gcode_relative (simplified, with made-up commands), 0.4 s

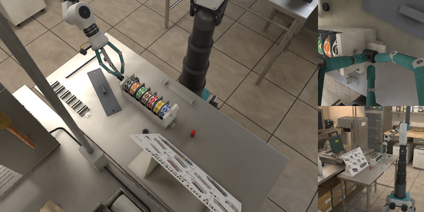R 343 -250 92, 12 58 -81, -63 -58 -52, 14, tips 0 -14 199, 12 7 199, -12 7 200. Base. Camera 842 220 998, -43 -23 -88, -49 87 1

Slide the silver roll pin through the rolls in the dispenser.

G91 G1 X1.0 Y5.4 Z-0.9 A0.0 B0.0 C0.0 S14.3
M100 (thumb) 0.0 1.0 -0.1
M100 (index) 0.0 0.2 1.0
